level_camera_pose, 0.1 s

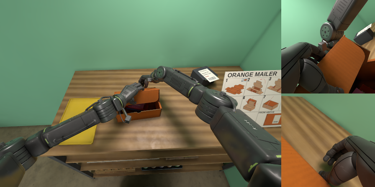R 6 574 538, -33 93 -17, -47 0 88, 21, tips 12 24 104, 17 57 105, 3 57 105, -11 57 103, -23 59 91. L -11 476 392, 35 81 47, -47 58 -66, 61, tips 13 -3 104, 17 -78 105, 4 -75 105, -10 -75 102, -23 -75 92. Base. Head -3 49. Camera 630, 0 76 65, 100 0 0
R502644385467593483453500588021t500500500i500500500m500500500r500500500l500500500 L497619348535581547453558434061t500500500i500500500m500500500r500500500l500500500 B500500500 E500500

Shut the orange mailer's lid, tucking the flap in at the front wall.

R502644385466593483454500589023t501497501m500501500 L498626347529586541450550430058t498499500i500505501l500499500
